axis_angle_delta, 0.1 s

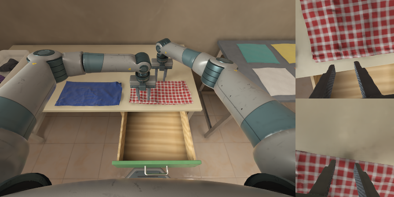R 761 -86 830, 0 0 -100, -1 -100 0, 44. L 569 25 875, -1 0 -100, -1 -100 0, 46. Base. Head 0 55. Camera 130 0 1501, 57 0 -82, 0 -100 0

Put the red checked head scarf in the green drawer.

right position: 0.0 0.0 -1.0; rotation: -0.46 -0.82 0.34 0.1
left position: 0.5 -1.2 -0.5; rotation: -0.32 -0.94 0.13 0.3
base: 0.0 0.0 0.0
head: 0.2 0.0
